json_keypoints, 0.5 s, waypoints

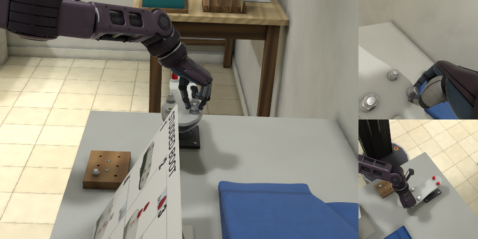R 639 -142 969, 0 0 -100, 100 1 0, 7, tips 13 26 105, 13 53 106, 6 37 59, -8 34 53, -18 33 48. Base. Camera 583 -1344 1499, 2 90 -43, 100 0 4
{"arm": {"points": [639.2, -142.2, 1088.6, 625.3, -141.9, 968.6, 651.9, -141.8, 968.5], "thumb": [13.1, 25.8, 104.7], "index": [13.2, 52.7, 106.2], "middle": [5.8, 37.2, 59.2], "ring": [-8.0, 34.1, 53.5], "little": [-17.8, 32.8, 47.6]}, "base": [0.0, 0.0, 0.000]}

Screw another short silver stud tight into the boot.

{"arm": {"points": [639.2, -141.8, 1088.5, 627.9, -141.6, 968.5, 649.3, -141.5, 968.4], "thumb": [0.6, 29.8, 103.7], "index": [24.0, 48.7, 105.3], "ring": [-8.0, 34.1, 53.6], "little": [-17.6, 32.8, 47.6]}, "base": [0.0, 0.1, 0.000]}
